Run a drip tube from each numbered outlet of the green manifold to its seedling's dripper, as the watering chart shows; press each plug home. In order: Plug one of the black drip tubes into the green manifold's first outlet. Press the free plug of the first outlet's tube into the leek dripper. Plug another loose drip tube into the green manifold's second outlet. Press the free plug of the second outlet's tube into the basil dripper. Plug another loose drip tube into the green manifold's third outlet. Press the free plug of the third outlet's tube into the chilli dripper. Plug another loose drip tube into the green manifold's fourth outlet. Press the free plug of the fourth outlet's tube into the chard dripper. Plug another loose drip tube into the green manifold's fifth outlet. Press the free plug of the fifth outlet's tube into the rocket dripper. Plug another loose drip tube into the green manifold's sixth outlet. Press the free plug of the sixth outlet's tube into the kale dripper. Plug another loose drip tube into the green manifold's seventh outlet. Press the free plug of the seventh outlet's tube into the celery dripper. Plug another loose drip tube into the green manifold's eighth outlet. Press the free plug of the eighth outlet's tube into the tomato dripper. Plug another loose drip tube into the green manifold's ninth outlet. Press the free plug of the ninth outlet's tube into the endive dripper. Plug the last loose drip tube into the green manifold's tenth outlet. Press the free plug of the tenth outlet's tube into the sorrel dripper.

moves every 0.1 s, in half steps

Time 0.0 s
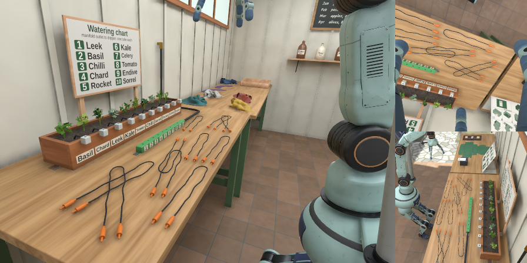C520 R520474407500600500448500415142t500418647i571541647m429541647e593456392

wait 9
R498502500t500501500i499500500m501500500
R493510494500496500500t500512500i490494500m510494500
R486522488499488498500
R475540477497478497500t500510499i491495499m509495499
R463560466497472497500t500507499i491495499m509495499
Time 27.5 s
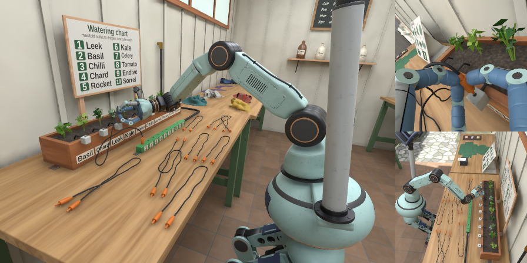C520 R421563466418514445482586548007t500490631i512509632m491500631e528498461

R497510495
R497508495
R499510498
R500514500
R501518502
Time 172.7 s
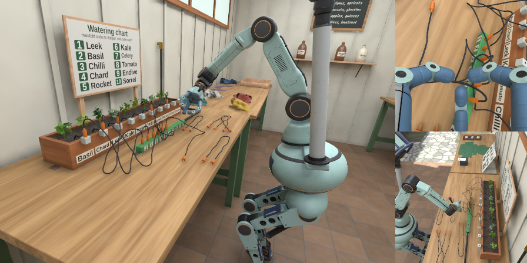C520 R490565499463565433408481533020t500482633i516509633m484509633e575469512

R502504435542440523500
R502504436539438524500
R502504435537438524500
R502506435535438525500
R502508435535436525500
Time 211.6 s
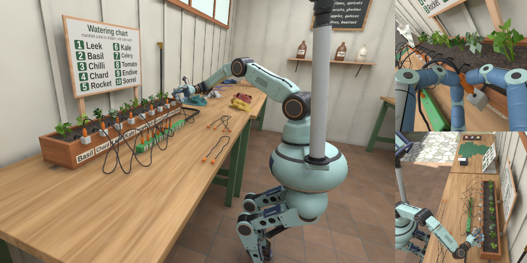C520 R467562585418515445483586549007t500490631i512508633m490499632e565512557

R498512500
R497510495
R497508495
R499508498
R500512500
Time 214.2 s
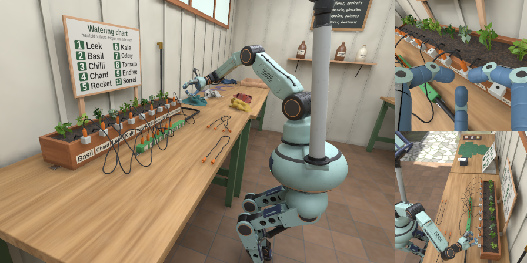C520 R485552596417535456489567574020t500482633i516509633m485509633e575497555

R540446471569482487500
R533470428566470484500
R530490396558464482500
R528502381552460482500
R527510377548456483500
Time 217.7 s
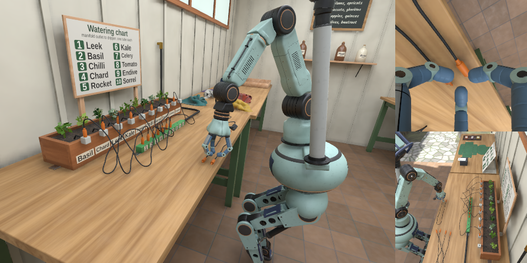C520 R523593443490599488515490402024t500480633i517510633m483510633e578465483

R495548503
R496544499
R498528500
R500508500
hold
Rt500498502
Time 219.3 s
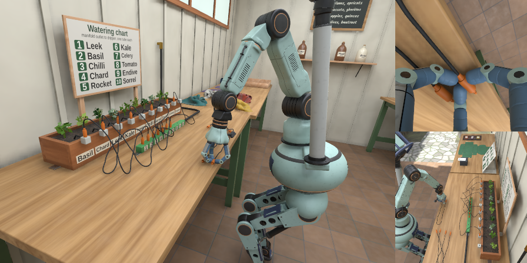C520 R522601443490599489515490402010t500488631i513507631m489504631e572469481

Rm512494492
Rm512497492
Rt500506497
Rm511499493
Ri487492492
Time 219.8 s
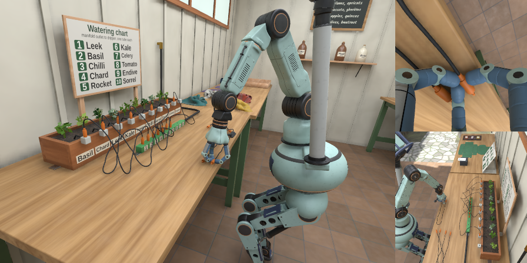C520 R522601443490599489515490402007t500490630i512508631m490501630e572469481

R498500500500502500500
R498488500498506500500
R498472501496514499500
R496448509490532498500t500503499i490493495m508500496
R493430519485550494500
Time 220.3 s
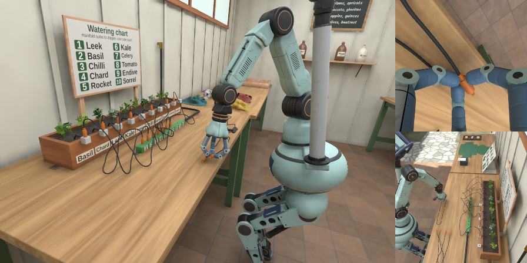C520 R522592445489598485497485401007t500490630i512508632m490501631e576466483

R486426531480562491500i489493493m509500495
R479430540477568486500t500505497i488492492m511499494
R476440546476572481500t500506496i486491490m512498492
R475452549476572480500t500507496m513498492
R472460555474570479500
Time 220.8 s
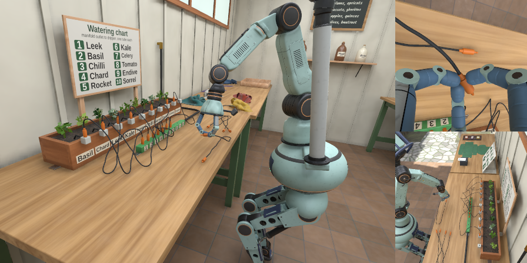C520 R516576456490595471436471429006t500490631i512509633m491500631e587460493

R471466559472568479500t500506496
R470472561470568478500i486490490
R470476562470568478500
R469480564469566476500
R467484566467566477500
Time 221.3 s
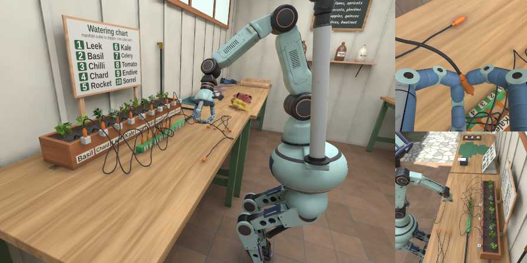C520 R507568473485586452403478491006t500490631i512509633m491500631e587461499

R466488568464566479500
R465488572460564478500
R465490574458562479500
R465494574457562481500
R465496574455560482500
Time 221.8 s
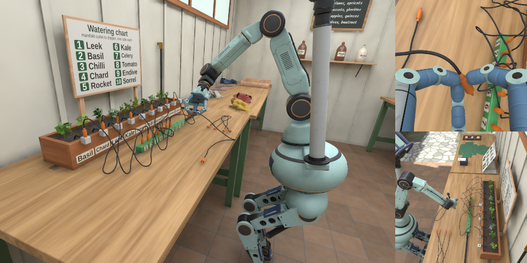C520 R497565492467569435414507551006t500490631i512509633m491500631e581465507

R465498574451558483500
R462500575448556485500
R460504577446556486500
R459508578445554490500
R460514577442552492500
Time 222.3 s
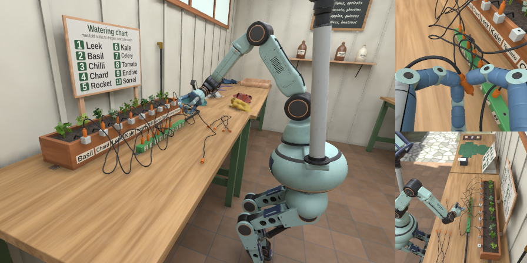C520 R486565513439540432452550572006t500490631i512509633m491500631e572473520

R456524576440550493500
R455536573441546495500
R457554563446538494500
R463564548456530495500
R475554527472518497500
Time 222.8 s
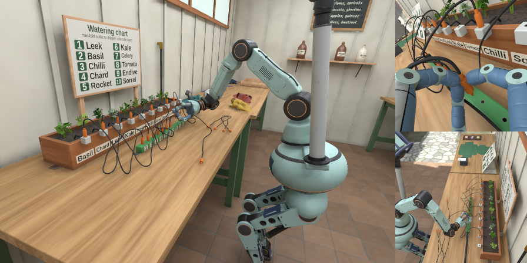C520 R474577531418514444479583552006t500490631i512509633m491500631e561491535

R488538507486508498500
R497520497t500505497i487491491m511499493
R499506498500502500500t500504498i489492493m509500495
hold
hold
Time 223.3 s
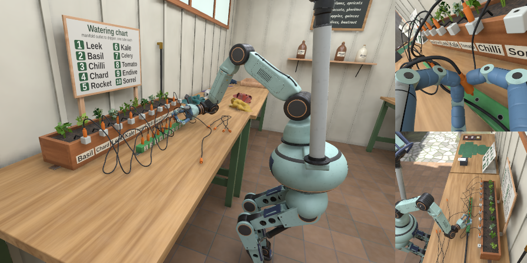C520 R473580531417512445480585549007t500490631i512509633m491500631e558496537

R500506500
R500512500501500502500
R500512500503498503500
R500512500
R500512500502500500500
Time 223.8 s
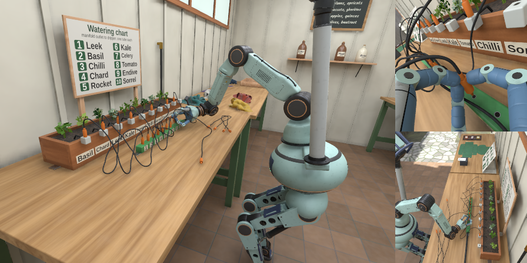C520 R473583531417512445479584550007t500490631i512509633m491500631e557498538

R499510498
R497508495
R497508495
R499508498
R500508500
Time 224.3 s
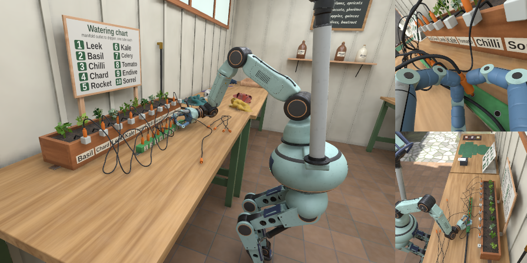C520 R473585530417512445479584551007t500490631i512509633m491499631e556500538

hold
Rt500505497i488491492m510500494
Rt500506496i487491491m511499493
Rt500507496i486490490m512499492
Rt500507495i485490489m513499491
R500508500
R500512500
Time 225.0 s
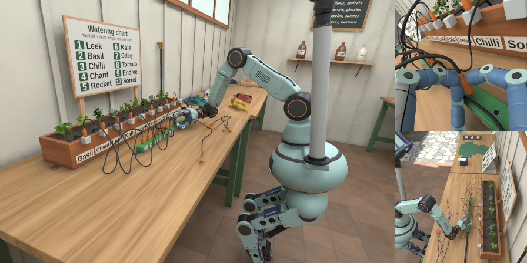C520 R473586530417512445478583551006t500490631i512509633m491499631e555500538

R500518500
R500522500
R500528500
R500530500
R498524501
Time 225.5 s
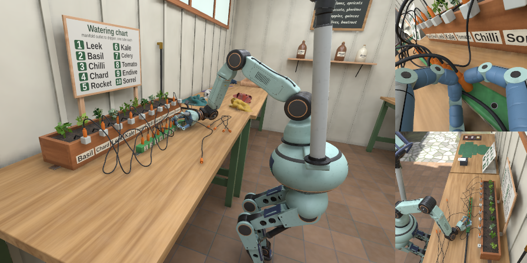C520 R473589530417512445478583551008t500487632i513505633m492495630e554503539

Rm512502493
hold
hold
R498512500t500510495i486495491m509501494
R499506498t500504497i493498495m502504497
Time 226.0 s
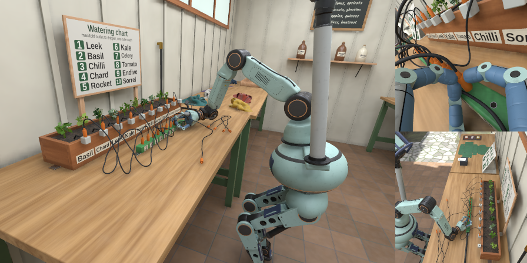C520 R473589530417512445479584551009t500487632i513505633m492495630e554503539

R500502500t500498500i500503499m494508501
R501496502t500495501i503504500m491510502
R504490507t500495502i503504500m491511504
R508488510t500496501m492510504
R517484515t500499501i501501500m495510503
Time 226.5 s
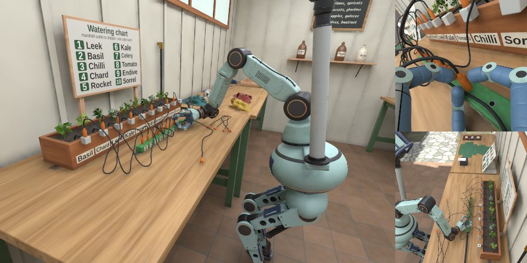C520 R475586532417512445479584551021t500481633i516509633m482506633e556501539

R526478519502500500500t500500499m499510501
R545472526508502500500t500501500m501508501
R560464534517502498500m503501500
R568446540537494501500m503496499
R567432538554484506500m502495499
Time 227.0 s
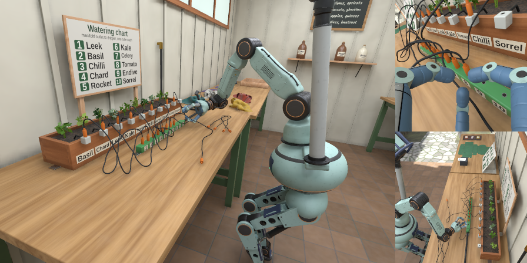C520 R489576541418522447477571566021t500482633i516509633m484511633e566489539

R551436517564474510500
R530452489565464510500
R518468461564454508500
R514478444560450507500
R515486434558446508500
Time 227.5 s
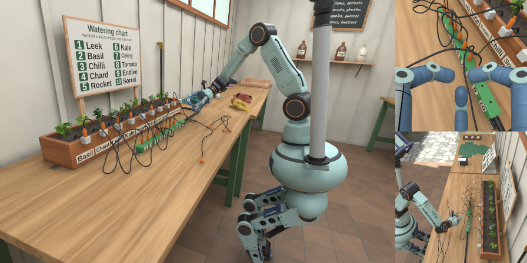C520 R497566533436549440444523579020t500482633i516509633m484509633e578473528

R515492425555442510500
R511496422552442513500
R511498422548442514500
R512500420546438514500
R510500418544436513500
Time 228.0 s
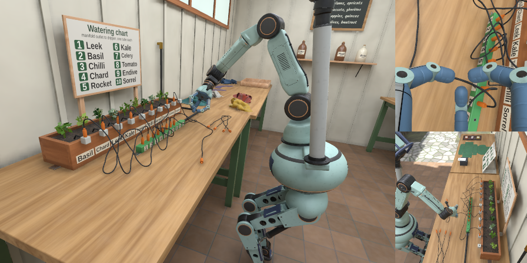C520 R501566511462571440409483538020t500482633i516509633m484509633e581466514

R510502420541436517500
R510502418539434518500
R510504418535434517500
R510504418532434519500
R510506418532432520500
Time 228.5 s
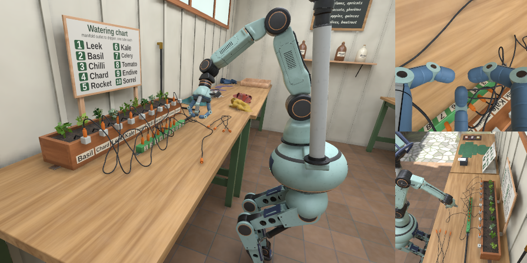C520 R505568489482585451411464470020t500482633i516509633m484509633e584462504

R512508420530432522500
R512510420528430521500
R509512422526430521500
R509514424526430521500
R511518422524430520500
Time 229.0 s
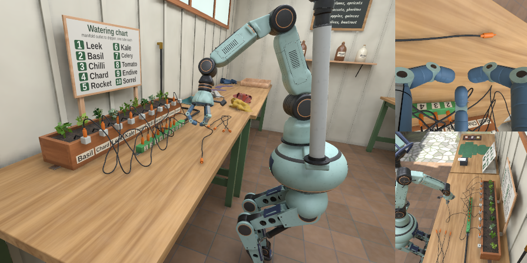C520 R508571468491594466459466415020t500482633i516509633m484509633e584462497

R511522422522430520500
R510528426522430520500
R510534428520428519500
R509542430520428518500
R508554442517436513500
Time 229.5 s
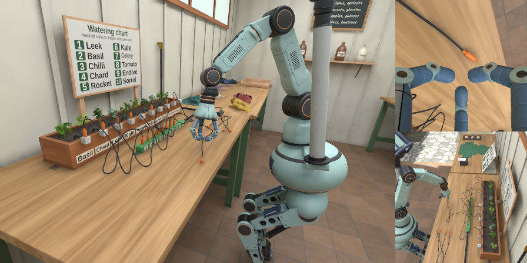C520 R511581449493598481527483405020t500482633i516509633m484509633e579464489

R507562454515446508500
R503552472511464505500
R501536488506482501500
R502518499502494500500
hold
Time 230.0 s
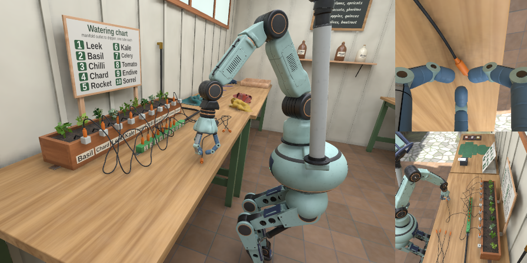C520 R512592444494599486549491413020t500482633i516509633m484509633e571469483

R500500500500500500500
hold
R500502500t500495500i504502500m496502500
R498518501
R495534503i503502500
R493542502
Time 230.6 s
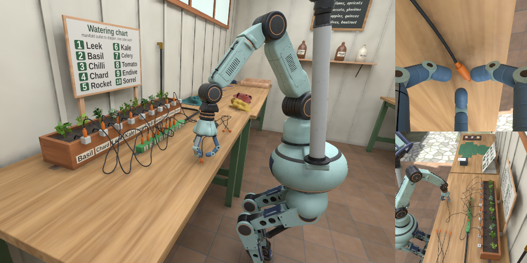C520 R511595444494599486549491413029t500478633i519511633m481511633e569471482

R494540500
R498524500500500500500
hold
hold
R500504500t500505501i496497500m505497500
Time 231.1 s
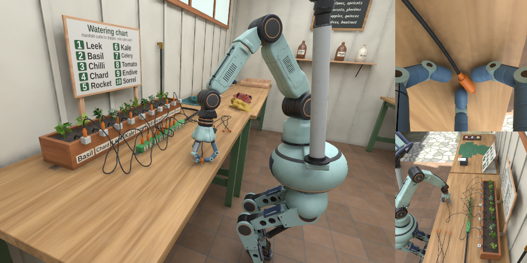C520 R510600444494599486549491413029t500478632i519511632m480511633e566473481

hold
hold
Rt500503501i496498501m505497500
Ri496498501m505497500
Rt500503500i496498500m505497499
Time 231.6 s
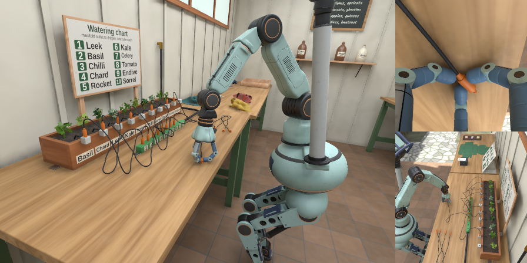C520 R510600444494599486549491413015t500484632i514508633m487507634e566473481

Rt500499500i499500500m502499499
Rt500503498i494497496m507497495
Rt500506496i489494493m511495492
Rt500509495i486492491m514493490
hold
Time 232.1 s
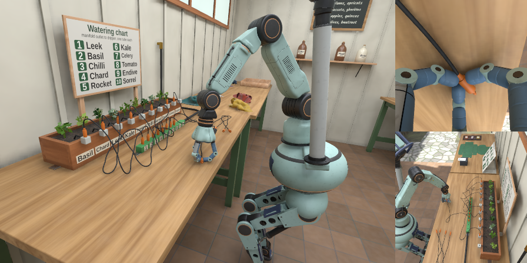C520 R510601444494599486549491413008t500489630i513507631m490501630e565473481

hold
hold
hold
R500488500498504500500t500505497
R500470500494512500500
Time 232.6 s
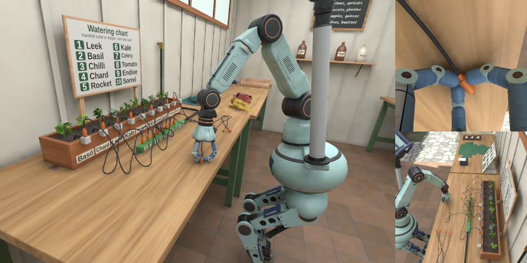C520 R510599444494599485547489412008t500489630i512508632m490501630e566473481

R497442503487526503500t500503499i490494494m508500496
R494416509481538503500
R488400514475552502500
R483394518469564498500
R478404523467568494500t500504498i489493493m510499495
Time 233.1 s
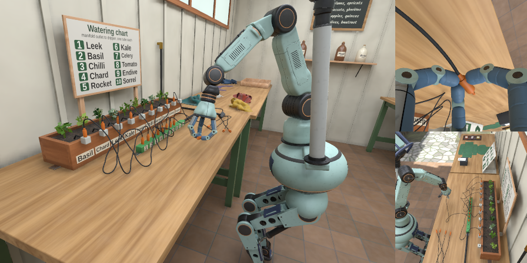C520 R507574447482593469503469405008t500489630i512508632m490501631e581463490

R472416528463568491500t500505497i487492491m511499493
R467430531462568488500t500506496i486491490m512498492
R465438532460568486500
R463446534460566486500
R462454536459562483500m512498492
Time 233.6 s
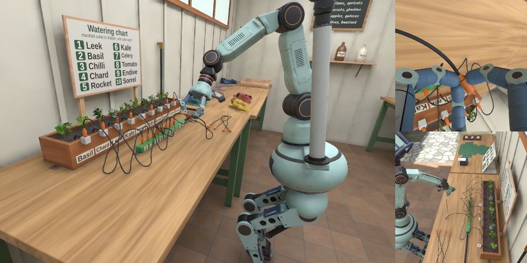C520 R497556455468582452445443439007t500489630i512508632m490500631e591459496

R459462539457562483500
R457466539457560483500
R455470540455560482500
R454474542451558481500
R454480542449556481500
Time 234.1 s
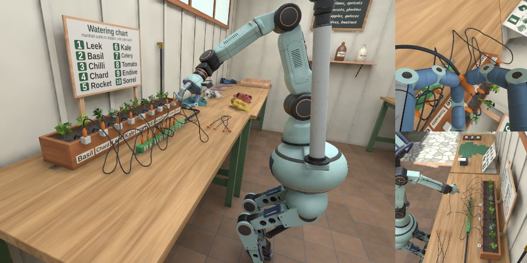C520 R485547466451566442417444505007t500489630i512508632m491500631e590459499

R452484543449556481500
R449486545449554481500
R449488547447552482500
R447492546443552481500
R447494546442550483500
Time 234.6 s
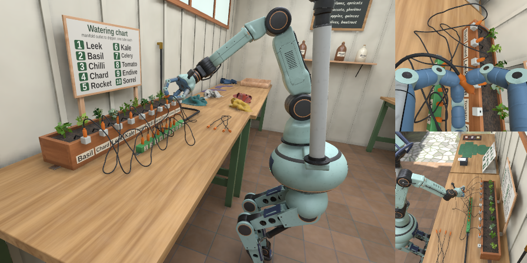C520 R470543479433547442428479566007t500489630i512508632m491500631e583463502

R447496546442550485500
R445498548439548487500
R445502548437546488500
R443504547437546488500
R441510547436544490500
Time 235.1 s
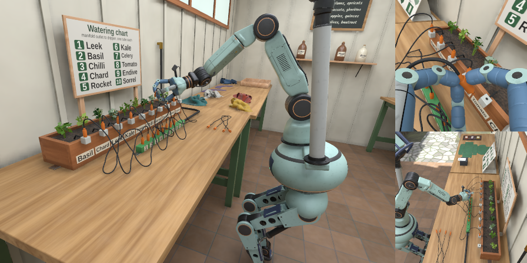C520 R454543492415526454463534587007t500489630i512508632m491500631e574468506

R441516547434542492500
R439526546434542493500
R437538544436542494500
R446554534444534494500
R457564524454528495500
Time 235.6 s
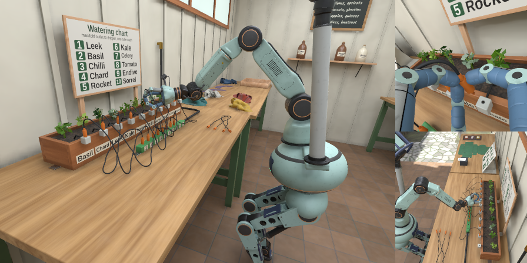C520 R438553505404512475495580560007t500490630i512508632m491500631e559480509

R472554513472518495500
R485538502486508497500
R497520497t500505498i488492492m510500494
Rt500503499i490493494m509501496
Rt500504498i488492493m510500495
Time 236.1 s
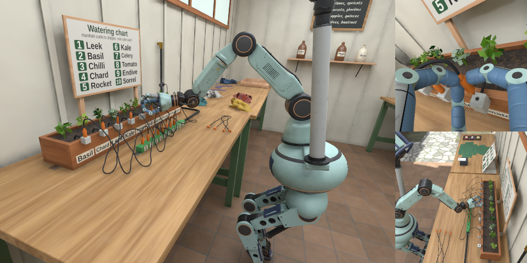C520 R436560506403512480500585552007t500490630i512508633m491500631e553486509

Rt500506497i487491491m511499493
Rt500507496i485490489m513498492
Rt500504498i489493493m509500495
hold
hold
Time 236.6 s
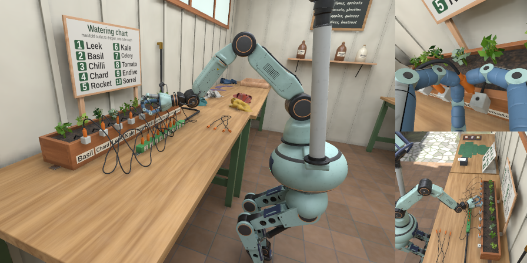C520 R436560506403512480500585553007t500490631i512508634m491500631e553486509

R500504502
R500508502499502498500
R500512500
R500512500499500498500
R500512500499500498500i488492492
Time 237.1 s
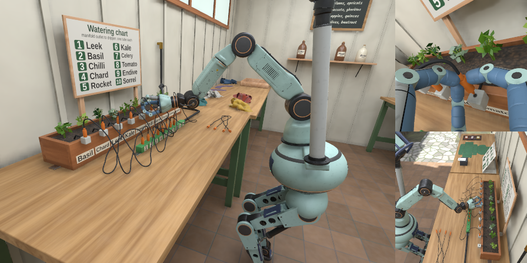C520 R435562506403514480501585552007t500490631i512508634m491500631e553487509

R498510500
R497508497
R495506497
R498510500
R500514500
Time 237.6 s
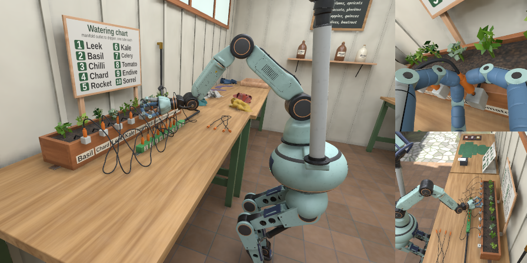C520 R435565505403514480502586552007t500490631i512508634m491499631e551488509

R502518500
R500524500t500506497i487492491m511500494
R500530500t500507496i486491490m512500493
R500532500t500508495i485491489m513499492
Ri484492489
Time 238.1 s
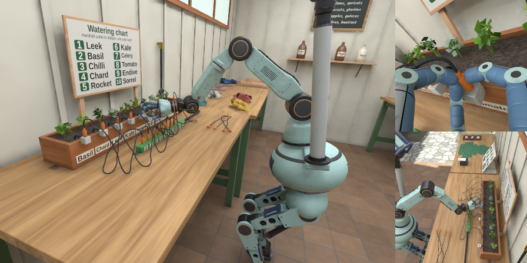C520 R435568505403513480501586552008t500488632i513505633m492497631e549491509

R500520502
hold
hold
R498512500t500505497i491496495m506500496
R498506500t500501500i499500500m500501500
R500502500t500498500i502501500m498501500
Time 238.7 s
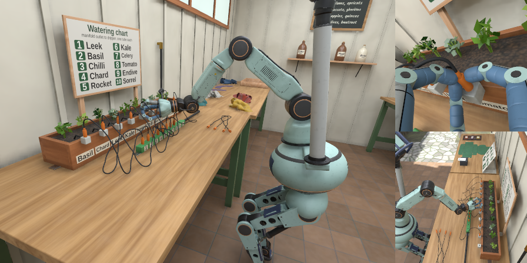C520 R435568505403514480502586552009t500487632i514506634m491497631e550490509

R500500500t500496500i503502500m496502500
R504496501t500494500i504503499m492507500
R512490503t500494501i503503499m493510501
R522482503t500499501i500502499m496509501
R532476504
